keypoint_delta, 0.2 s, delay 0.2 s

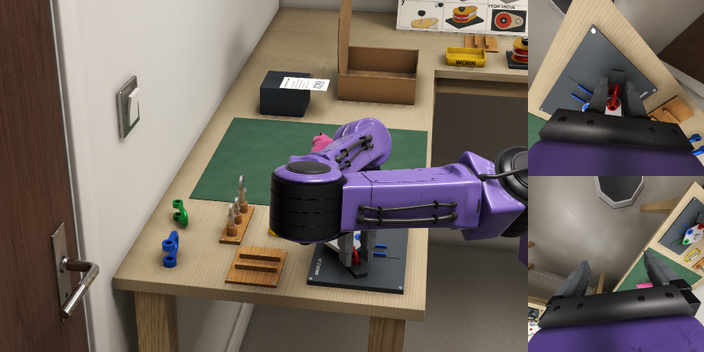R 513 488 1451, 0 100 0, -89 0 -47, 94. L 157 797 1291, 0 100 0, -93 0 -36, 30. Camera 839, 0 45 89, 100 0 0

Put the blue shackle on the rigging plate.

R500500500 L499482500500499501500499501
